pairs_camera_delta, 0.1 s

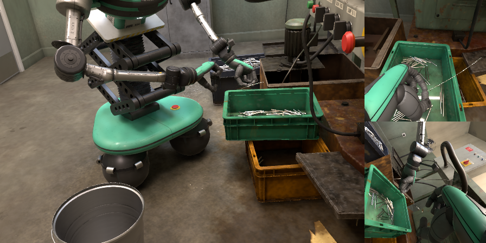R 141 -145 1305, 78 46 42, 30 -87 40, 13, tips 17 28 107, 17 67 108, 6 43 74, -10 40 66, -21 39 60. L 279 -142 1477, 7 98 -16, -98 4 -21, 0, tips 18 -40 106, 19 -52 107, 7 -45 65, -10 -42 58, -22 -41 52. Camera 952, -10 -88 -46

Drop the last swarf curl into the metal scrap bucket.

R: position x=+33 y=-21 z=+30 rotation rx=+2.2 ry=-2.0 rz=-1.4 grip=+1 thumb thumb_x=+0 thumb_y=+0 thumb_z=+0 index index_x=+0 index_y=+0 index_z=+0 middle middle_x=+0 middle_y=+0 middle_z=+0 ring ring_x=+0 ring_y=+1 ring_z=-1 little little_x=+0 little_y=+0 little_z=+0 | L: position x=-6 y=-1 z=+2 rotation rx=-2.9 ry=-8.1 rz=-1.1 thumb thumb_x=+0 thumb_y=-2 thumb_z=-1 index index_x=+1 index_y=+4 index_z=-3 middle middle_x=+0 middle_y=+0 middle_z=+0 ring ring_x=+0 ring_y=+0 ring_z=+0 little little_x=+0 little_y=+0 little_z=+0
